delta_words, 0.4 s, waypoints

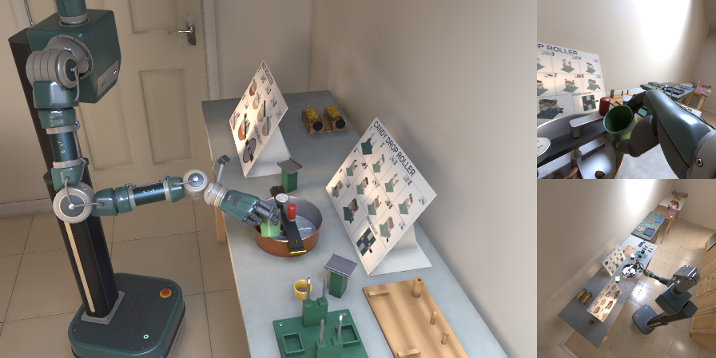R 1 915 1101, 68 73 7, 59 -48 -65, 50, tips 16 12 124, 23 78 125, 6 77 125, -10 42 56, -22 42 51. Base. Camera 1048, 0 58 82, 100 0 0

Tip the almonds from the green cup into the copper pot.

R left 2 down 4 tipaway 32 tipleft 2 close 15t501519498i499491499m501492498r500500500l501499501 B500500500
